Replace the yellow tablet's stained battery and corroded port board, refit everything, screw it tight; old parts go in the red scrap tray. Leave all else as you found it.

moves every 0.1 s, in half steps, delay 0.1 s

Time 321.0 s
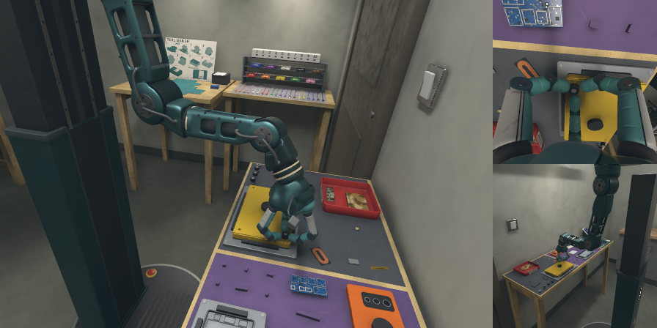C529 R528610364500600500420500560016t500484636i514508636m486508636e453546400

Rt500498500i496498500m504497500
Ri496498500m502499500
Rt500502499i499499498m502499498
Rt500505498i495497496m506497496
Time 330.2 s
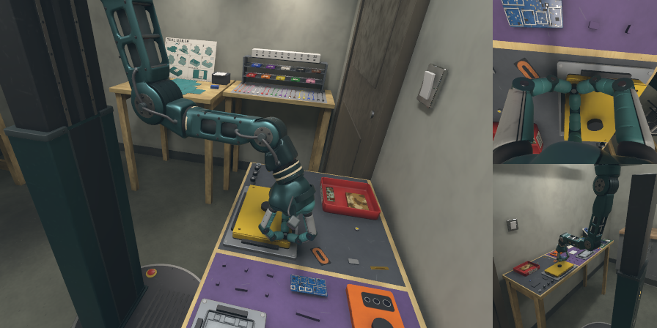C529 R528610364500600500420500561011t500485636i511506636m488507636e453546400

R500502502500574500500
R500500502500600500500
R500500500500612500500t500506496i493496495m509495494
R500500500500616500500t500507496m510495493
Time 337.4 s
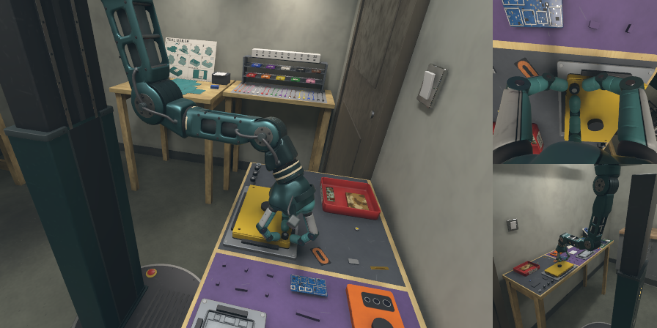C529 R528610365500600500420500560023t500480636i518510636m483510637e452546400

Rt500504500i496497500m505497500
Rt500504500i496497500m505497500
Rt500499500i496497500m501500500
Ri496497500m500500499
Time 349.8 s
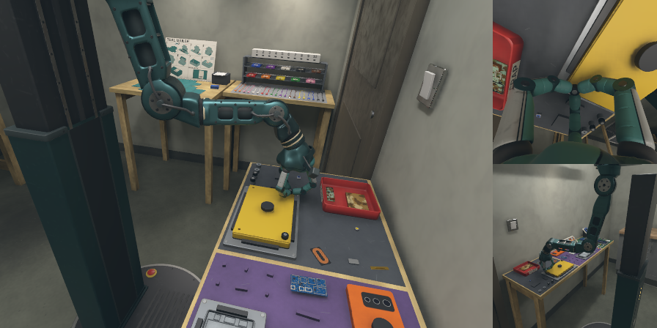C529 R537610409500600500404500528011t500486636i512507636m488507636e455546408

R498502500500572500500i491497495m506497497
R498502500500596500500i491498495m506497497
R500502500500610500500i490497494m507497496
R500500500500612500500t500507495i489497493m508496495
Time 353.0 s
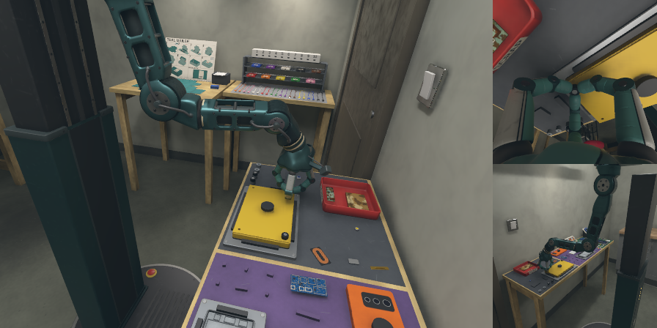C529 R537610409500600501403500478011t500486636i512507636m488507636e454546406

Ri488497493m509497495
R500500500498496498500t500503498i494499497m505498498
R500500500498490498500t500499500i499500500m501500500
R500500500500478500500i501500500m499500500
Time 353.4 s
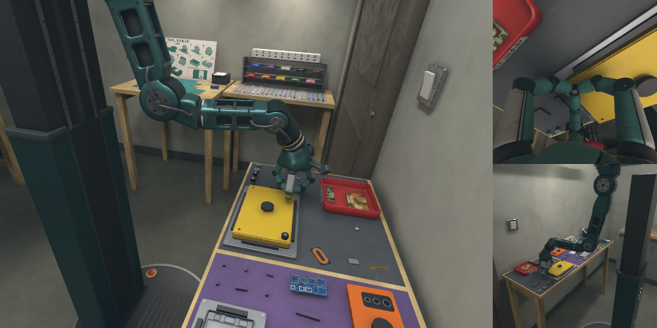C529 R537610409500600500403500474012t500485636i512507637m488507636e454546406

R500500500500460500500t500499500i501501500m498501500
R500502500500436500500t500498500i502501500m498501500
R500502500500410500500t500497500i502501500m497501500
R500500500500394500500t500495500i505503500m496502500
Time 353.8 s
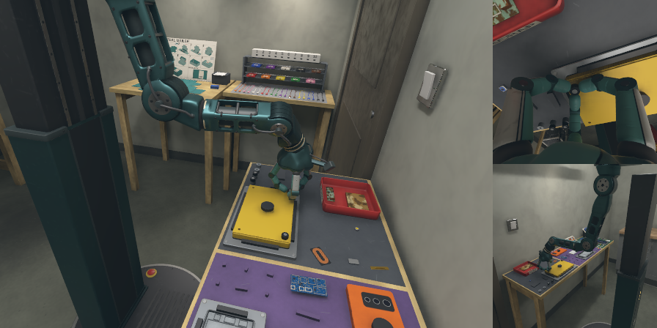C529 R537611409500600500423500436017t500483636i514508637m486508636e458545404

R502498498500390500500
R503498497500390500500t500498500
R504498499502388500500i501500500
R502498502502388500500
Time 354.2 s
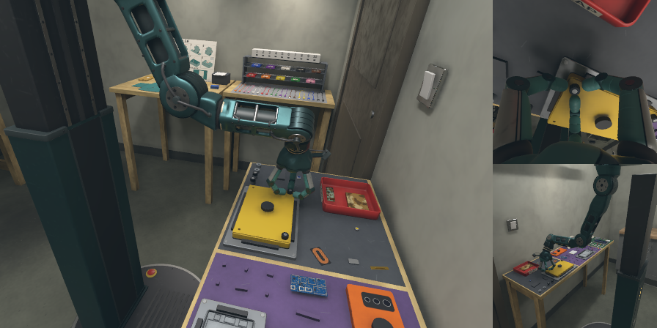C529 R537610409501600500503500400025t500479636i518511637m483510636e471540401

R500500500500388502500
R500500500498390502500m499500500
R500498500500390500500
R500498502500388500500
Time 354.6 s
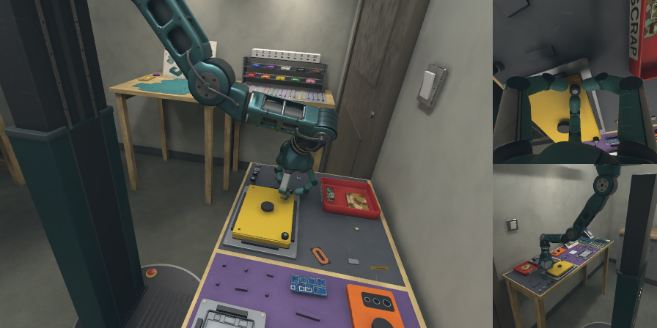C529 R537610409501600500566500425025t500479636i518511637m482510636e486531402

R500498502500388500500
R502498502500390500500
R500500500500390500500
R500500502498388500500
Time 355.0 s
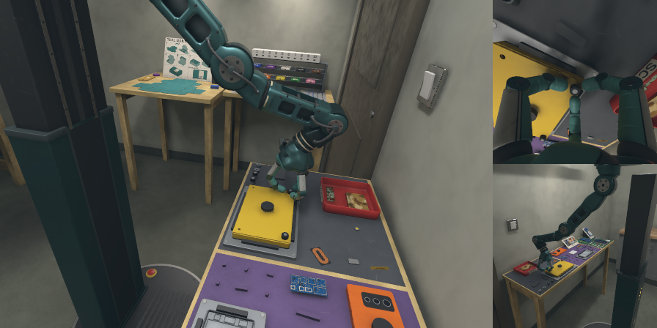C529 R537610409501600501600500495025t500479636i518511637m482510636e495525407

R500500502498388500500
R500498500500390500500
R498498500500390500500
R498500500498390500500
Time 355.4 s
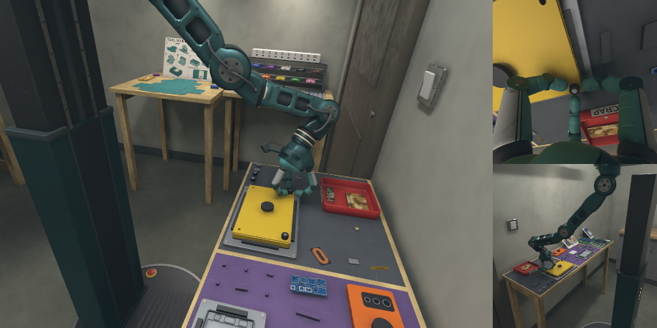C529 R537610409500600501573499568025t500479636i518511637m482510636e489529413

R498500500498388500500
R498500500500388500500
R498500500500390500500
R498500500500390500500
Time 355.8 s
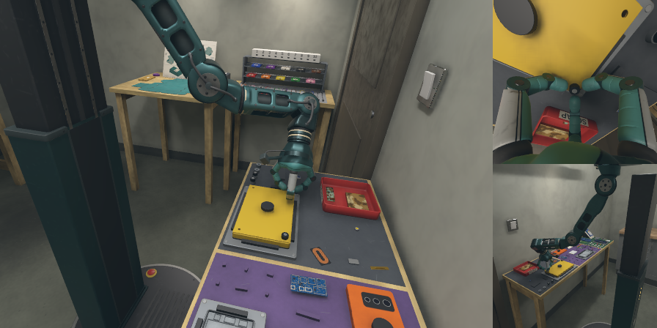C529 R537610409499600500492500600025t500479636i518511637m482510636e475538414

R498500500500390498500
R498502498500388498500
R498502498500388500500
R500500498500392500500
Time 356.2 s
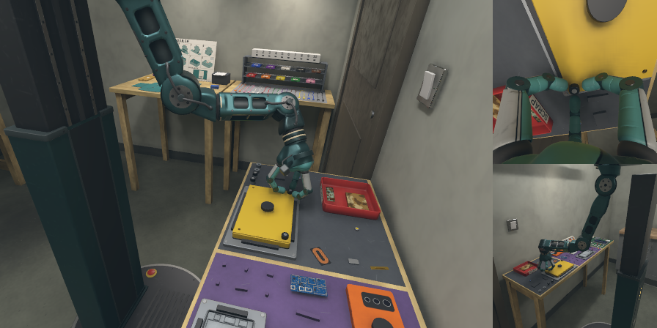C529 R537610409499600500429499571025t500479636i518511637m482510636e460544411

R500500500500396498500
R502498498500414498500
R502498498500452498500
hold
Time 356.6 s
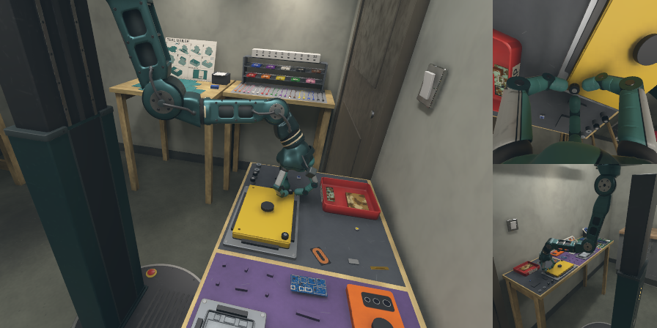C529 R537610409500600499402500520025t500479636i518511637m482510636e454546408

R500502500500498500500
hold
hold
Rt500505500i496498500m504498500
Ri495497500
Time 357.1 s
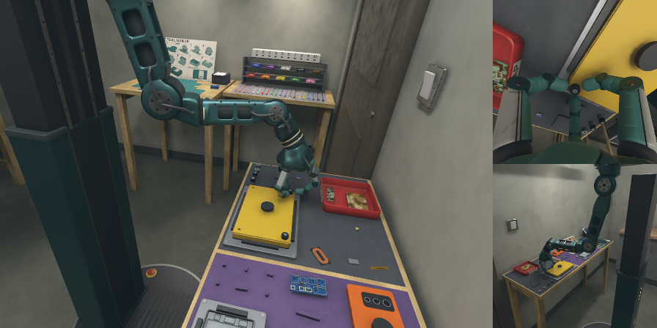C529 R537610409500600499402501519023t500480636i518510637m483510636e454546408

Rt500505500m504498500
Rt500504500i495497500m504498500
Rt500504500i495497500m504498500
Rt500498500i499500499m504497500
Rt500501498i496498497m503498498
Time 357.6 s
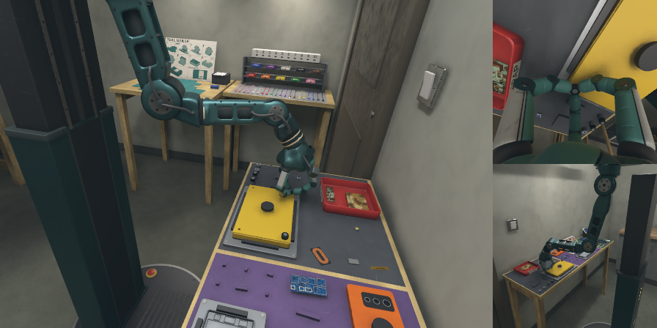C529 R537610409500600500402500519013t500484637i513507637m488507637e454546408

Rt500505496i493496494m506496495
Rt500507496i491495494m507496494
Rt500505497i493496495m506496495
R500498500500514500500
R498500500500552500500
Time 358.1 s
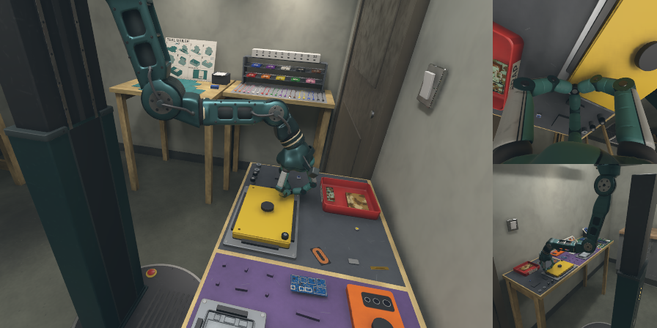C529 R537610409500600500402500520011t500486636i512507636m488507636e454546408

R500500500500586500500
R500500500500606500500t500505497i493495495
R500500500500614500500i492495494m507496494
R500498500500616500500t500506496i491494493m508495493
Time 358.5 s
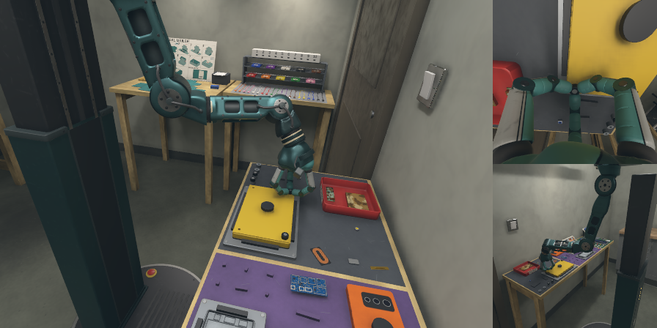C529 R537610409500600500440500580011t500486636i512507636m488507636e462543411

R500498500500616500500t500507496i491494493m509495493
R500498500500618500500i491494493
R500498500500618500500i491494493
R500498500500616500500
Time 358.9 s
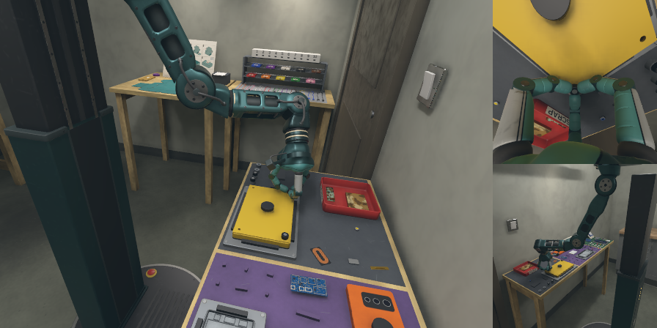C529 R537610409500600500520500598011t500486636i512507636m488507636e477537414

R500498500500616502500
R500498500500616502500
R500498500500616500500
R500498500500616500500
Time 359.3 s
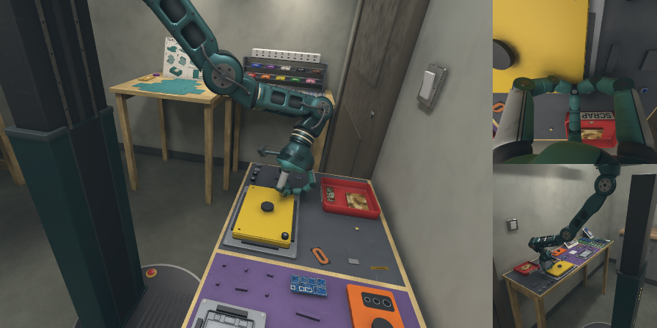C529 R537610409500600500580500560011t500486636i512507636m488507636e491527412

R500498500500616500500
R500498498500616500500
R500498498500616500500
R500498500500616500500
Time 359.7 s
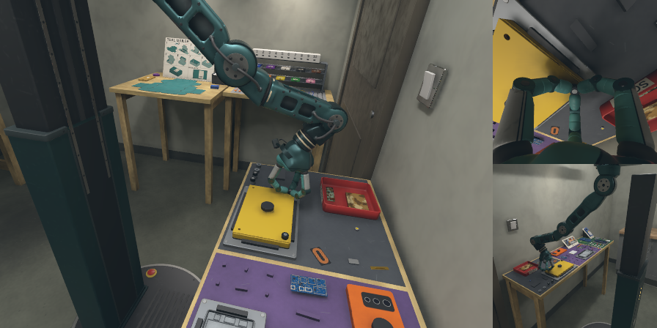C529 R537610409500600500598500481011t500486636i512507636m488507636e494525405

R500498500500616500500
R500498500502616500500
R498498498502616498500
R498498500500616498500
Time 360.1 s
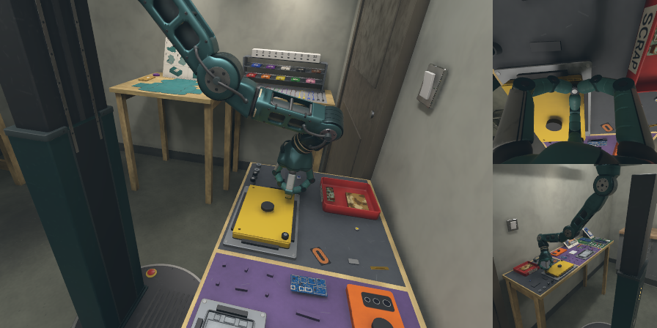C529 R537610409500600500552500414011t500486636i512507636m488507636e482534401

R498500500500618500500
R498500500500618500500
R498498500500616500500
R498500500500616500500
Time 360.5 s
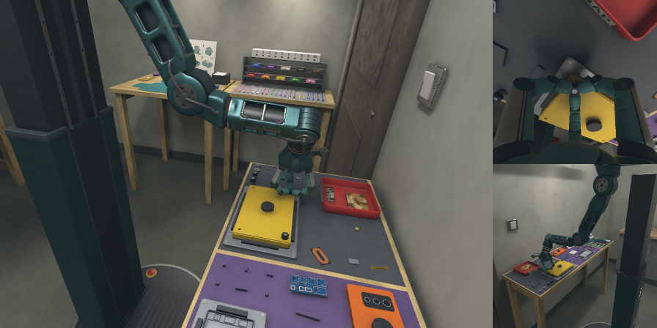C529 R537610409500600500470500404011t500486636i512507636m488507636e466542402

R498500500500614498500
R498498500500608498500
R498498500498602498500i491493493m509494493
R500500500498574498500i491493493m509494493
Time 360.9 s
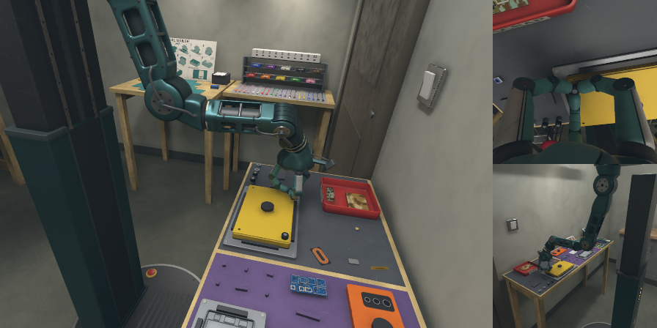C529 R537610409500600501411500455011t500486636i512507636m488507636e455545405

R500500500500534498500i491493493m509494493
R500498500500508500500t500506496i491493493m509494493
Rt500504497i494495495m506495495
Rt500504498i494495496m505496496
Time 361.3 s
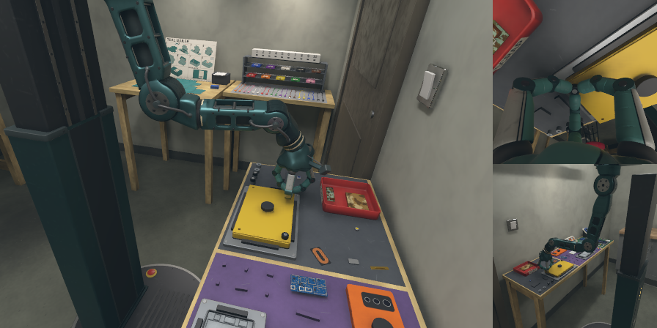C529 R537610409500600500403500477011t500486636i512507636m488507636e454546406

R500498500498496500500t500502499i497498498m503498498
R500498500500490500500t500501500i499500500m501500500
R498500500500476500500t500499500i501500500m499500500
R500500500500458500500t500498499i501501499m499501499
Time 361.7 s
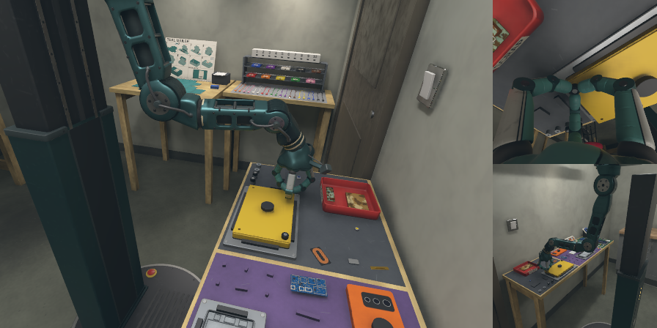C529 R537610409500600500405500469013t500485637i513507637m487507637e454546406

R500500498500434500500t500498499i502501499m498501499
R500500498500408500500t500497499i503501499m497502499
R500500500500394500500t500496500i504502500m496502500
R502500500500388500500t500496501
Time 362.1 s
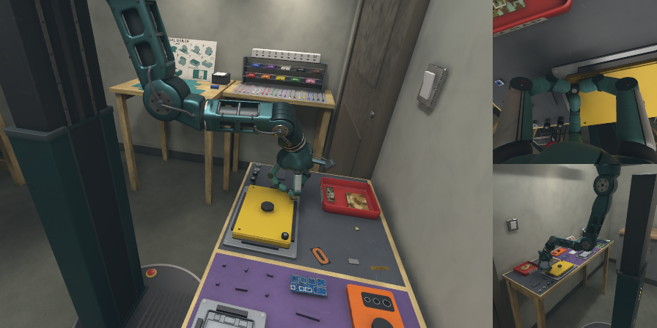C529 R537610409500600500431500428018t500482636i515509636m485509635e461544403

R502500500500388500500t500498501m498501501
R502500500500388502500
R500500500500388502500
R500498500500390502500
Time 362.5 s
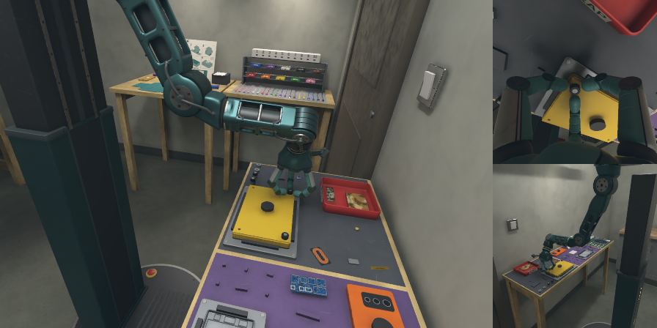C529 R537610409500600500504500400024t500479637i518510636m483510636e476538401

R500498500500390500500
R502498500500388500500
R500500502500388502500
R500500502500390502500
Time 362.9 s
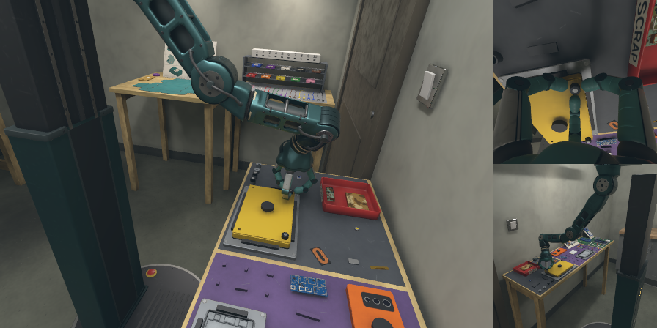C529 R537610409500600500581500441024t500479637i518510636m483510636e490529403

R500500502500390500500
R500498502500388500500
R500498502500388500500
R500498500500390500500
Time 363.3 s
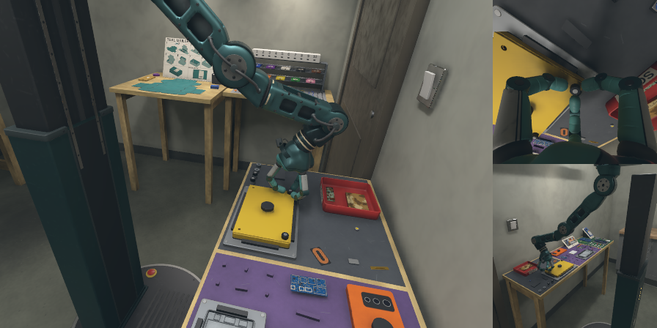C529 R537610409500600501600500507024t500479637i518510636m483510636e495524409

R498502500498390500500
R498500500498388500500
R498500500500388500500
R498500500500390500500
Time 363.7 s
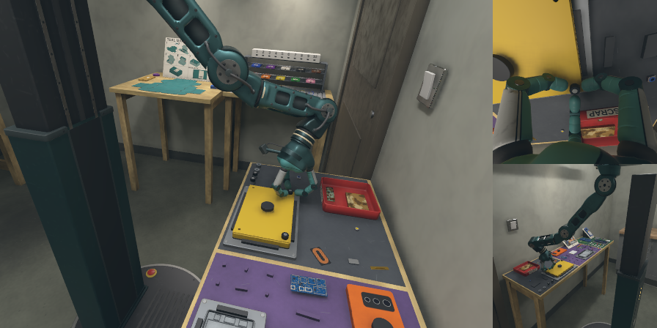C529 R537610409500600500564500577024t500479637i518510636m483510636e485532414

R498500500500390500500
R500500500500388498500
R498500498500388498500
R498500500500390500500
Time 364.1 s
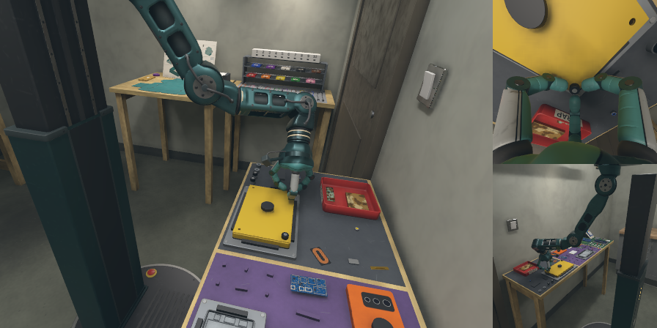C529 R537610409500600500490500599024t500479637i518510636m483510636e470540413

R498500500500390500500
R500502500500390498500
R498502498500392498500
R500500498500396500500
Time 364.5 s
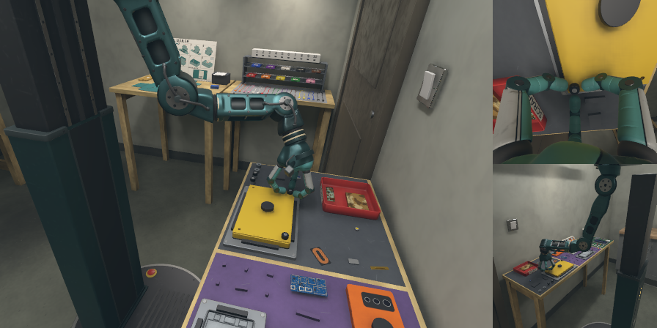C529 R537610409500600500422500562024t500479637i518510636m483510636e458545410

R502498498500416498500
R502498498500454498500
hold
hold
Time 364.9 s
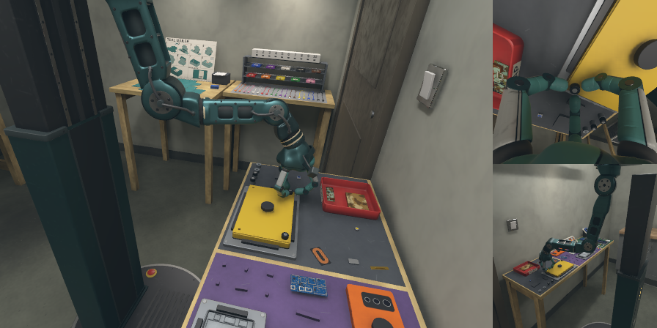C529 R537610409500600500402500519024t500479637i518510636m483510636e454546408

R500502500
hold
hold
Rt500506500i496497500m504498500
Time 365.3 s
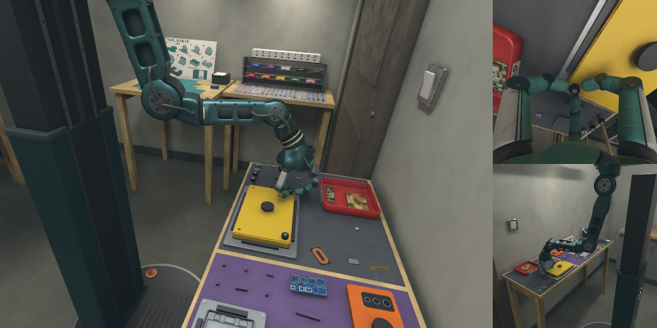C529 R537610409500600500402500519024t500479637i518510636m483510636e454546408

hold
Rt500505500i496497500m504498500
Rt500504500i495497500m504498500
Rt500499500m504498500
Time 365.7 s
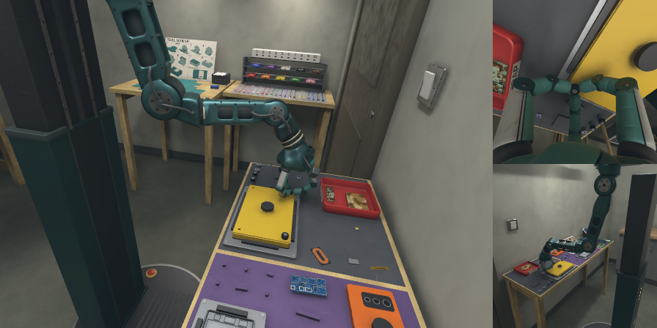C529 R537610409500600500402500519013t500485637i512507637m487508637e454546408

Rt500500499i499499499m501499499
Rt500504497i495497496m505497496
Rt500507495i492495493m508495493
R500500500500518500500t500508495i490494492m510494492
R498500500500556500500i491495493
